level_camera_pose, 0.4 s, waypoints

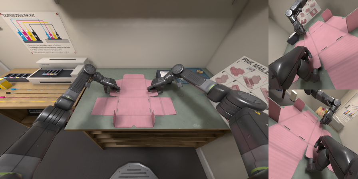R 150 490 459, -13 99 0, -99 -13 0, 27, tips 17 17 108, 17 74 107, 6 44 75, -10 40 66, -21 40 59. L -155 491 458, 13 99 0, -99 13 -1, 27, tips 18 -17 108, 17 -74 107, 6 -44 75, -10 -41 66, -22 -39 60. Base. Head -1 38. Camera 509, 0 71 71, 100 0 0
R537622365487599500401487500027t500500500i500500500m500500500r500500500l500500500 L461623364513599500401513499027t500500500i500500500m500500500r500500500l500500500 B500500500 E500500

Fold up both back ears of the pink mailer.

R531615364486599500401486500022t500505497i500500501r500500499 L468615364513599500401513500012t500494498
